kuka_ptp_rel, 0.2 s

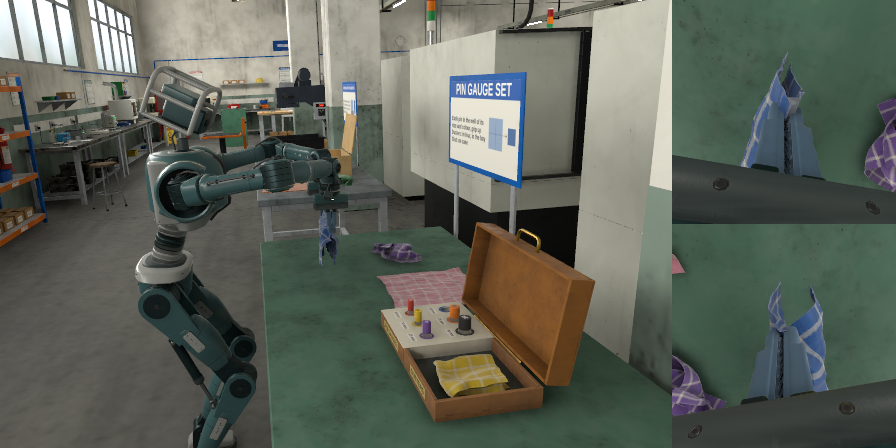R joints 103 32 -102 91 -79 84 -33, 493 -132 164, -1 1 -100, -100 -1 1, 2. L joints 99 27 -97 88 -82 88 -30, 499 105 165, -1 1 -100, 100 -1 -1, 3. Torso joints 367. Base. Camera 260 -1810 634, 14 96 -26, 99 -16 -5

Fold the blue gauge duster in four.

R: PTP_REL {A1 -0.83, A2 1.01, A3 -0.71, A4 3.05, A5 -1.61, A6 -1.50, A7 2.05}
R: GRIP(0.0)
L: PTP_REL {A1 -0.93, A2 0.75, A3 -0.72, A4 2.80, A5 -1.42, A6 -1.37, A7 2.01}
L: GRIP(5.6)
